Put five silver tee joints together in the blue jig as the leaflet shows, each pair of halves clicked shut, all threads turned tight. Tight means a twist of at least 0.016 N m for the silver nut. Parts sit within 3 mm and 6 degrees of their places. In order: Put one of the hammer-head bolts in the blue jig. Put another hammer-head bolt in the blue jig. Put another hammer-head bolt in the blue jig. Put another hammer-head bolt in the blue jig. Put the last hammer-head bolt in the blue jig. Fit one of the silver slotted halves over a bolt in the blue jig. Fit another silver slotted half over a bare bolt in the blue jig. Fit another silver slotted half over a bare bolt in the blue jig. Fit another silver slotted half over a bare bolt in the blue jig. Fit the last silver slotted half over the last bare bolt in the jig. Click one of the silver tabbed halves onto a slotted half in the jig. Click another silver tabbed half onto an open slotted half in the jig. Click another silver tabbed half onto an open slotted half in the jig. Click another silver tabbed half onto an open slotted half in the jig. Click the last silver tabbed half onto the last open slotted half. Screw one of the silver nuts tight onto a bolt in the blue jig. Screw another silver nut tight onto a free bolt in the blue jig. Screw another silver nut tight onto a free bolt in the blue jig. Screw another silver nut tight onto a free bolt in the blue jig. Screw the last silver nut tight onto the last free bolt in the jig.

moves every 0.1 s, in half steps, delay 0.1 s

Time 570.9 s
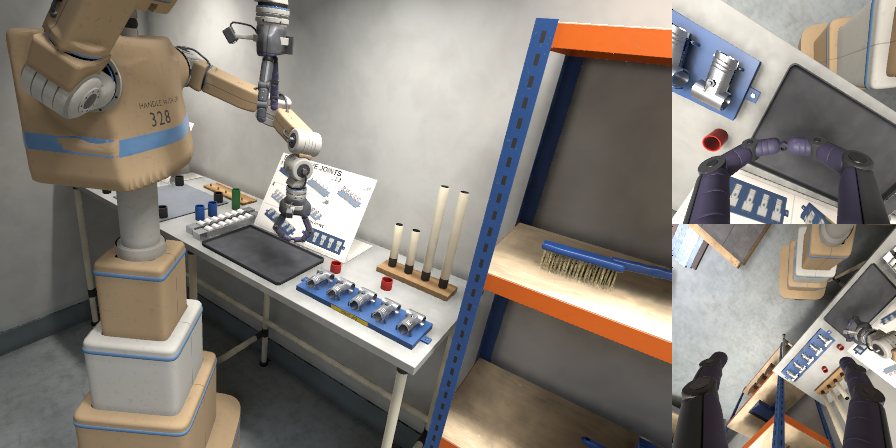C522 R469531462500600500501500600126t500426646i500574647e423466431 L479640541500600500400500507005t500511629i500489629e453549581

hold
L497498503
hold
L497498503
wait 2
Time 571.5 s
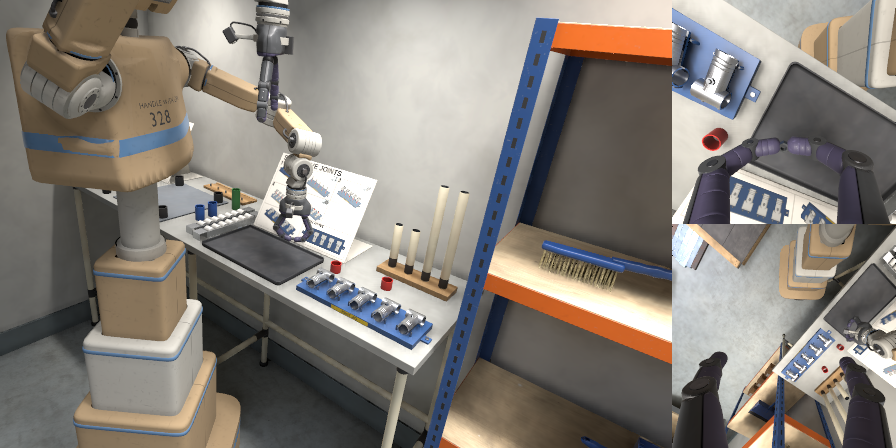C522 R469531462500600500501500600126t500426646i500574647e423466431 L479640541500600500400500508005t500511629i500489629e453549582

hold
B502498500
B506496500
B511493500
B515489500
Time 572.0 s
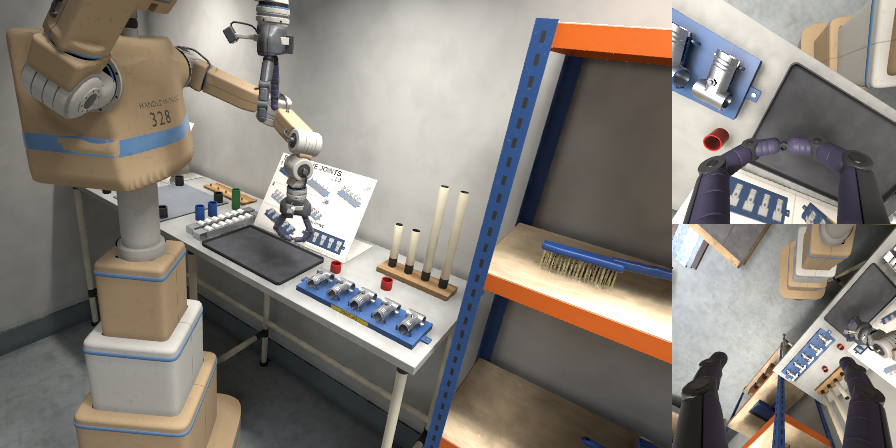C522 R470531461500600500501500600126t500426646i500574647e426466429 L481640540500600500400500508005t500511629i500489629e456549580

B520486500
B524483500
B527481500
B530478500
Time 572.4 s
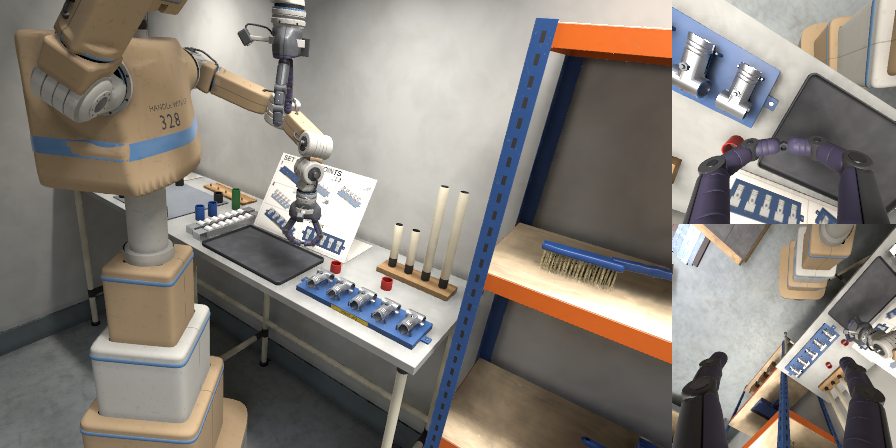C522 R480531455500600500501500600126t500426646i500574647e435466422 L490640534500600500400500508005t500511629i500489629e465549573

B534476500
B537474500
B539473499
B540471499
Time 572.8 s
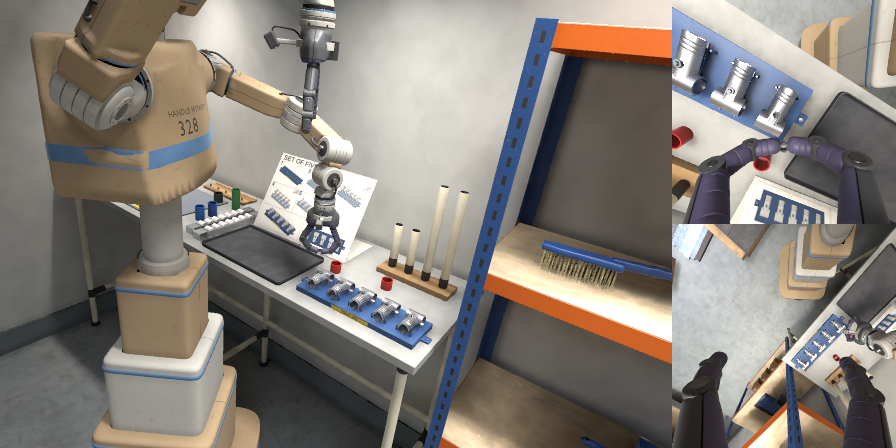C522 R494531444500600500501500600126t500426646i500574647e451466411 L505640523500600500400500508005t500511629i500489629e481549561

B541471500
B542471500
B543469500
B543469500
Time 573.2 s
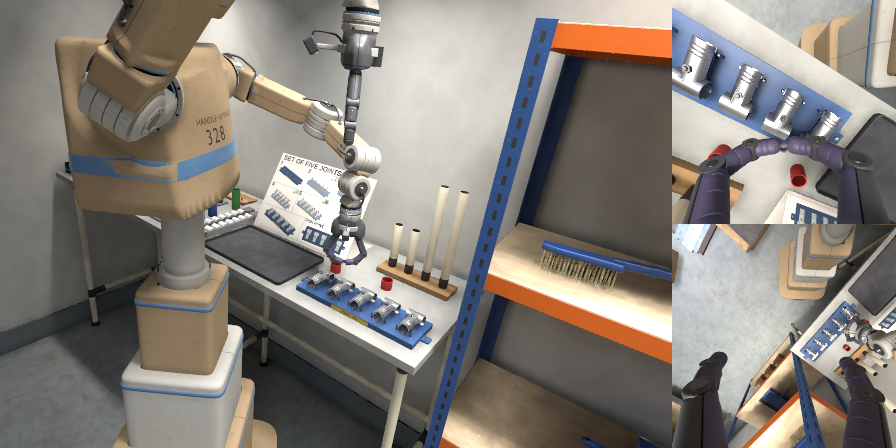C522 R512531431500600500501500600126t500426646i500574647e468466398 L523640510500600500400500508005t500511629i500489629e499549549

B543470500
B541471500
B540472500
B537474500
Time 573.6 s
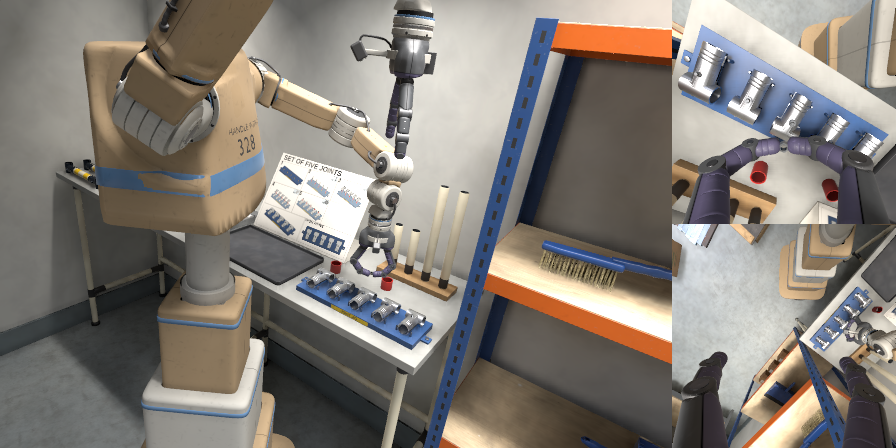C522 R530531417500600500501500600126t500426646i500574647e486466385 L541640497500600500400500508005t500511629i500489629e516549536

B535475500
B532477500
B528480499
B524483499
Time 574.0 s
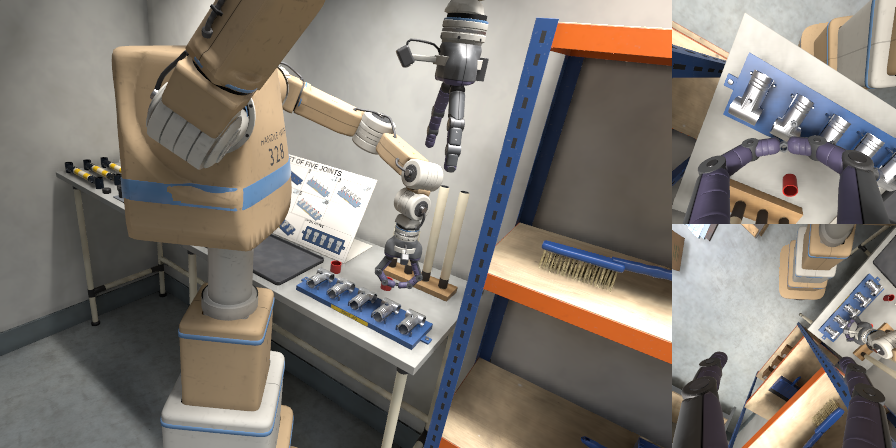C522 R545531407500600500501500600126t500426646i500574647e500466375 L556640486500600500400500508005t500511629i500489629e531549526

B521486500
B517488500
B512491500
B508494500
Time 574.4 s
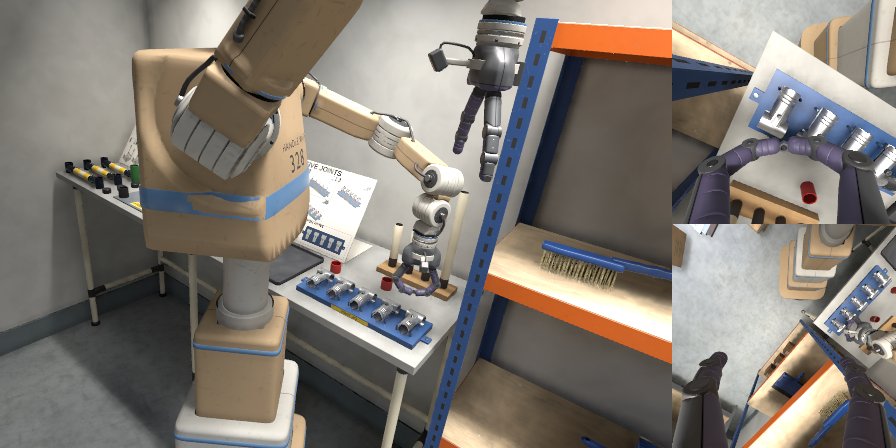C522 R553531401500600500501500600126t500426646i500574647e507466369 L564640480500600500400500508005t500511629i500489629e538549520

hold
hold
hold
hold
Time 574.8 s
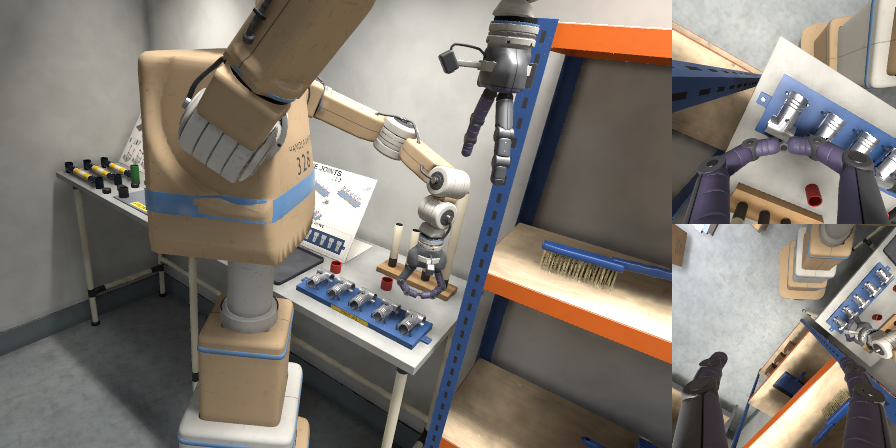C522 R554531400500600500501500600126t500426646i500574647e508466368 L565640479500600500400500508005t500511629i500489629e539549520

hold
hold
hold
hold
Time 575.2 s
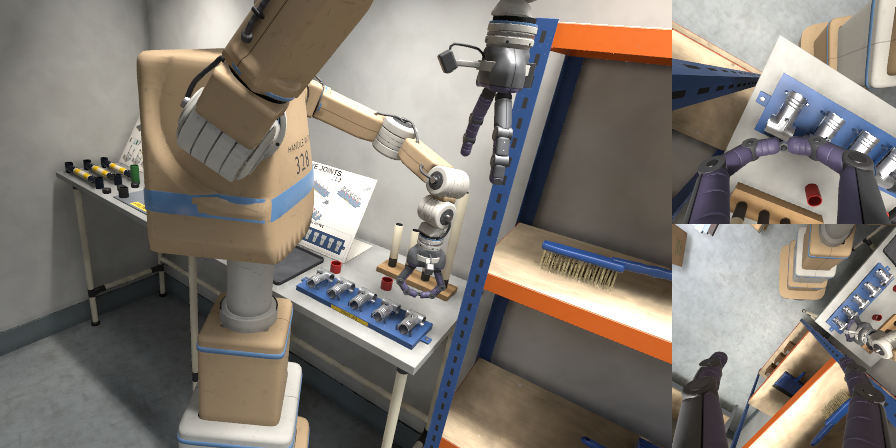C522 R554531400500600500501500600126t500426646i500574647e508466369 L565640479500600500400500508005t500511629i500489629e539549519

hold
L494504500
L490514497
L490526497
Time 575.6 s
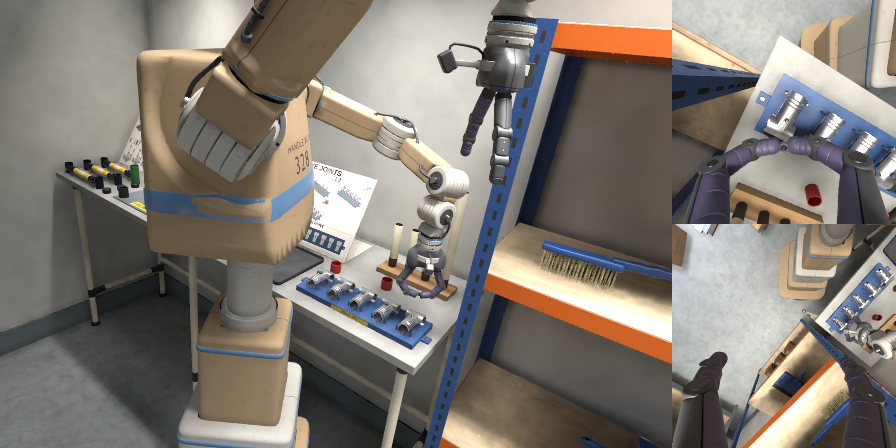C522 R554531400500600500501500600126t500426646i500574647e508466369 L565641479500600500400500508005t500511629i500489629e539550519

L492530498
L494528500
L494524500
L496516501
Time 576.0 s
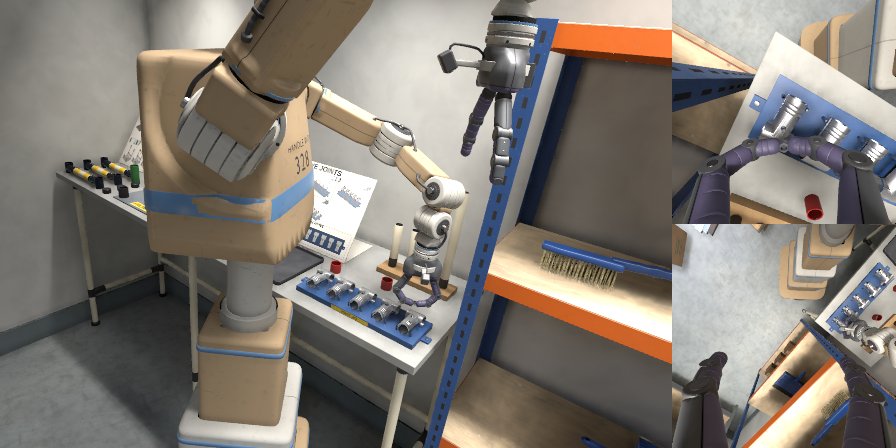C522 R554531400500600500501500600126t500426646i500574647e508466369 L564648479500600500400500508005t500511629i500489629e537554517

L498508499
hold
hold
hold
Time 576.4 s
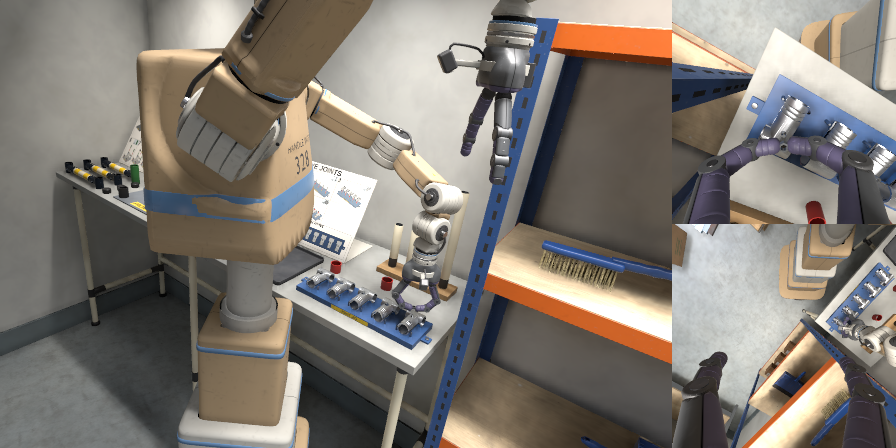C522 R554531400500600500501500600126t500426646i500574647e508466369 L564650478500600500400500508005t500511629i500489629e537555517

L496500501
L498504501
L498506501
L498506501
L498506499
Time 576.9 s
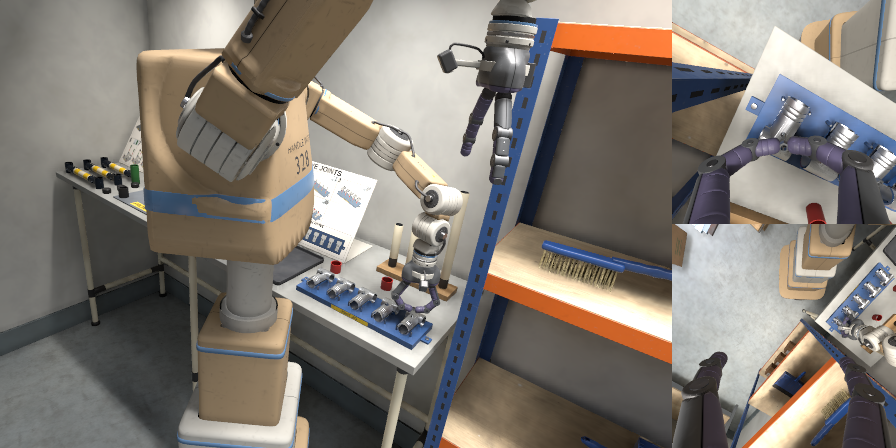C522 R554531400500600500501500600126t500426646i500574647e508466369 L564652479500600500400500508005t500511629i500489629e537555516

L496508499
L496508501
L498504501
L498502501
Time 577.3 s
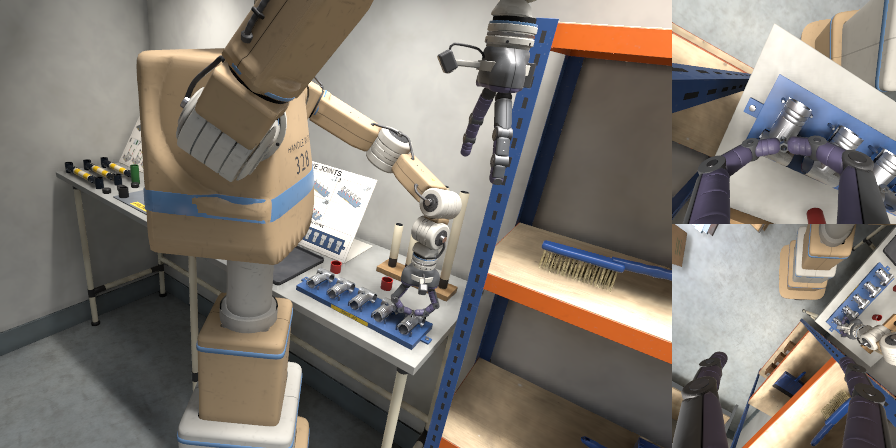C522 R554531400500600500501500600126t500426646i500574647e508466369 L564654479500600500400500508005t500511629i500489629e536557515

L496502501
L496502501
L498502501
hold
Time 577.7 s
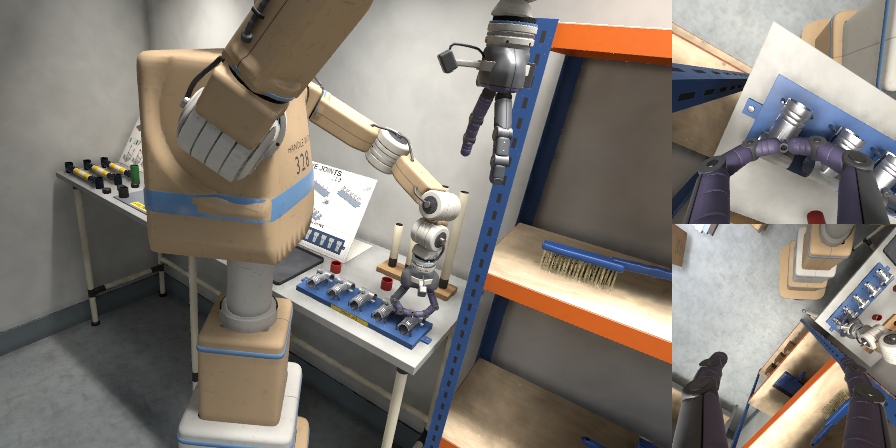C522 R554531400500600500501500600126t500426646i500574647e508466369 L564655478500600500400500508005t500511629i500489629e536557515

hold
hold
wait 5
L498498499498516499500
L498498499498536499500
